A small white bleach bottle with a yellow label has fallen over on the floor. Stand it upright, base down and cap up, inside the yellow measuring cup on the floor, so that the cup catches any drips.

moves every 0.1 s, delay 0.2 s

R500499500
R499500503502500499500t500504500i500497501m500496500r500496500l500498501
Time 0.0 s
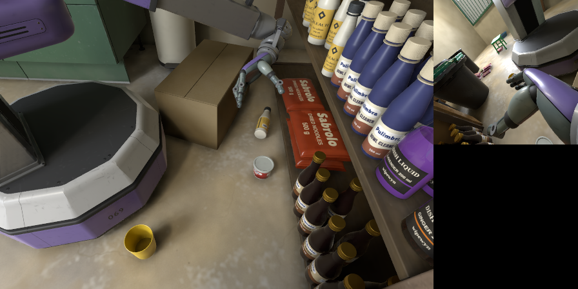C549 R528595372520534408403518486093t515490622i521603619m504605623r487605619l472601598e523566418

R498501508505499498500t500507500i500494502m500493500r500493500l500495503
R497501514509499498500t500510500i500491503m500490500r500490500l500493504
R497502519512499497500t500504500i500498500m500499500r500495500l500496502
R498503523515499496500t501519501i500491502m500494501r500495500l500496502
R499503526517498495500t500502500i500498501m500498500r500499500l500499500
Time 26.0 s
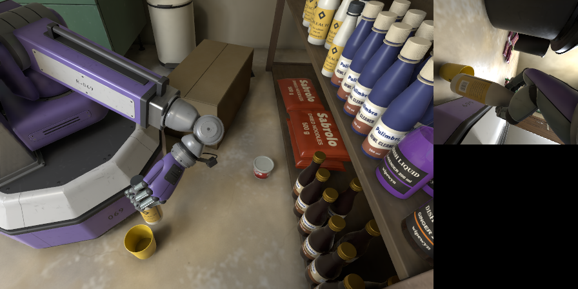C549 R450627312419557515484502401032t516526622i522574624m504572622r487567619l474569608e471588343

R485501480499506500500
R491501488500503500500
R497500495
hold
R500499500499500500500
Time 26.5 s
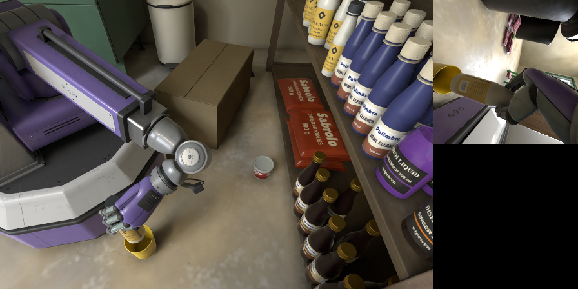C549 R442628303421557523474502404032t516526622i522574624m504572622r487566619l474569608e467589332

R500499500
hold
hold
R500504501500500501500
R500510502499500501500
R501518502499500501500
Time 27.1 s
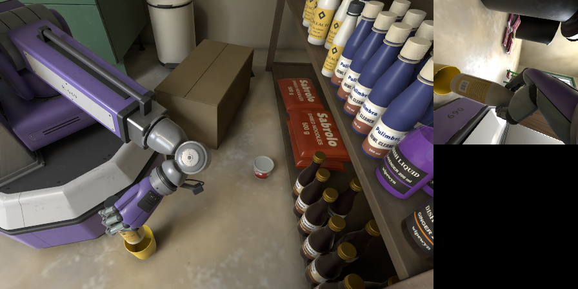C549 R442628303421557523474501404032t516526622i522574624m504572622r487566619l474569608e467590332

R501523501
R500526500
R500528500
R501528500
R501527500
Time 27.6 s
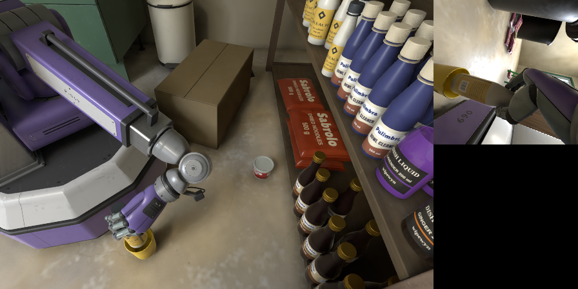C549 R442639304420556522473500404032t516526622i522574624m504572622r487566619l474569608e468600332

R500523500
R500519500
R500514500
R500510500
R500505500500501500500
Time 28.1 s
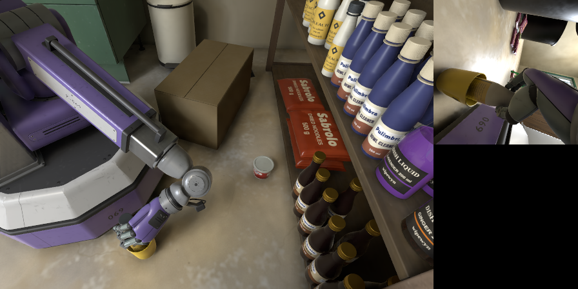C549 R442652304420556522473500404032t516526622i522574624m504572622r487566619l474569608e469611332

hold
hold
hold
hold
R500500500
R500501500
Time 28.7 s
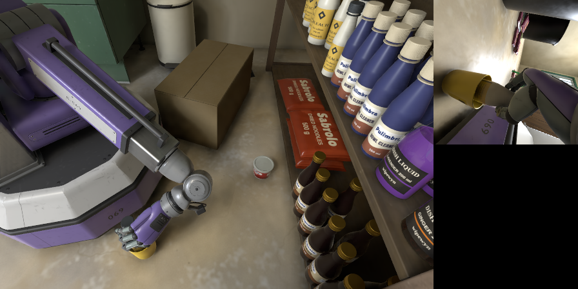C549 R442654304420556523473500404032t516526622i522574624m504572622r487566619l474569608e469612331

R500502500
R501502500
R501502500
R500502500
R500502500
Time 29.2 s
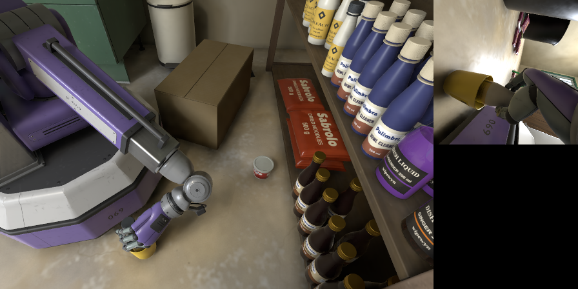C549 R442656304420556523473500404032t516526622i522574624m504572622r487566619l474569608e469613331

R500502500
R500498500
Rt505524492r500501500l501499500
hold
hold
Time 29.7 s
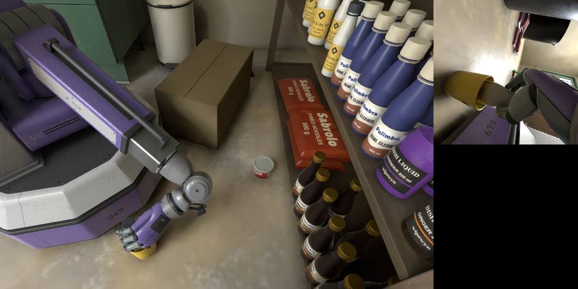C549 R442656304420556523473500404032t516526622i522574624m504572622r487566619l474569608e469613331

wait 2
R500500501t502512497i499488498r500499500
Rt499500500i500499500r500499500
Rt500499500i500501500m500501500r500501500l500501500
Rr500502500l500502500
Rt501500500i500501500m500502500r500502500
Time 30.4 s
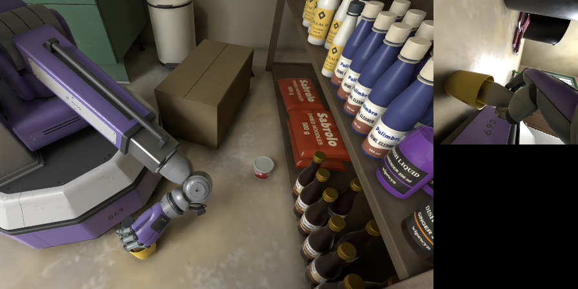C549 R442656304420556523473500404036t516523623i521576624m504572622r487567619l474569608e469613331

Rm500502500r500502500l500502500
Rt500495499i500504499m500505500r500505500l500504500
Rt500490499i500506499m500509501r500511500l500509499
Rt499489499i500507499m500512501r500513500l499510499
Rt499491500i500505500m500511501r500511500l499510498
Rm500506500l499507498
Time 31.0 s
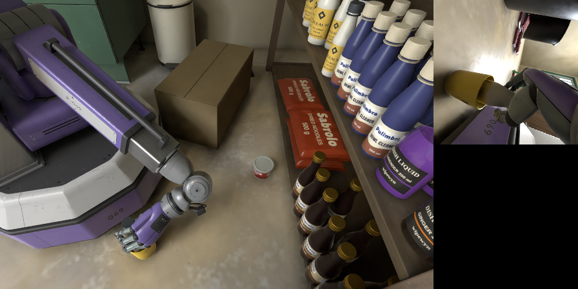C549 R442656304420556523473501404052t516515622i522583623m504582623r487578619l473579607e469613331

Rt500498500m500501500r500503500
R504499499t500497500i499503500m500503500r500504500l500504499
R510498497t500494500i499506500m500506500r500507500l500506498
R518496494t500491500i500508499m500509500r500510500l500508497
R525494492t500492500i500507499m500507500r500508500l500507497
